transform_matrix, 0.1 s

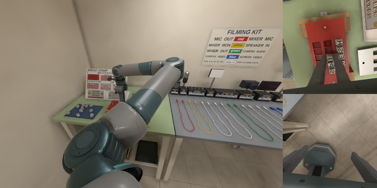R 514 -95 257, 0 0 -100, 0 -100 0, 128. L 278 678 83, 0 0 -100, 63 78 0, 23. Base. Head 60 31. Camera 101 80 527, 43 74 -51, 86 -50 0
right matrix: 1.000 -0.001 -0.002 0.514 -0.001 -1.000 -0.001 -0.095 -0.002 0.001 -1.000 0.257; gripper: 0.128
left matrix: -0.778 0.628 0.001 0.278 0.628 0.778 0.001 0.678 0.000 0.001 -1.000 0.083; gripper: 0.023
base: 0.000 0.000 0.000
head: 1.045 0.535

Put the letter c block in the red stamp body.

right matrix: 1.000 -0.001 -0.001 0.514 -0.001 -1.000 0.000 -0.096 -0.001 0.000 -1.000 0.257
left matrix: -0.826 0.564 -0.001 0.263 0.564 0.826 0.000 0.686 0.001 0.000 -1.000 0.100
